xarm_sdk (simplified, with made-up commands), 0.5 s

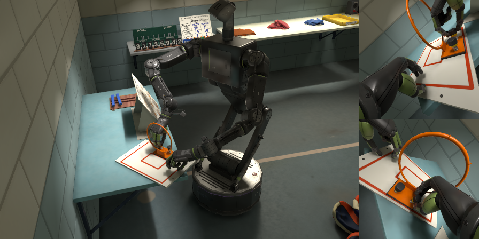R 554 -46 767, 8 -3 -100, 99 15 8, 19, tips 14 30 124, 24 63 125, 6 64 126, -10 40 66, -21 39 60. L 631 137 738, 26 -31 -91, -57 71 -41, 30, tips 15 -24 124, 24 -69 125, 6 -70 125, -10 -40 66, -22 -39 59. Base. Camera 1428 1037 1724, -59 -62 -51, -70 71 -6
right.set_servo_cartesian([553.8, -46.3, 766.6, 175.7, 2.6, 98.3])
right.set_gripper_position(167)
right.move_thumb(14.4, 29.6, 124.4)
right.move_index(24.4, 63.2, 125.4)
right.move_middle(6.3, 63.7, 125.6)
right.move_ring(-10.0, 39.7, 65.6)
right.move_little(-21.1, 39.4, 59.8)
left.set_servo_cartesian([630.6, 137.3, 738.4, -155.8, 0.4, -141.1])
left.set_gripper_position(265)
left.move_thumb(14.9, -24.5, 123.7)
left.move_index(24.0, -69.3, 125.3)
left.move_middle(6.5, -69.5, 125.0)
left.move_ring(-10.0, -40.3, 65.7)
left.move_little(-21.6, -39.0, 59.5)
base.move(0.0, 0.0, 0.0)

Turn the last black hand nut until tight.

right.set_servo_cartesian([555.9, -45.1, 766.5, 174.8, -2.8, 36.8])
right.set_gripper_position(12)
right.move_thumb(16.2, 43.5, 120.6)
right.move_index(22.9, 57.2, 123.4)
right.move_middle(6.3, 56.7, 123.2)
right.move_ring(-10.0, 39.7, 62.6)
right.move_little(-21.1, 39.4, 57.8)
left.set_servo_cartesian([628.2, 138.2, 729.4, -156.0, 0.2, -141.2])
left.set_gripper_position(365)
left.move_thumb(14.9, -13.5, 125.2)
left.move_index(24.0, -69.5, 125.3)
left.move_middle(6.4, -69.7, 125.1)
left.move_ring(-10.1, -40.4, 65.8)
left.move_little(-21.3, -39.1, 59.5)
base.move(0.0, -0.1, 0.0)
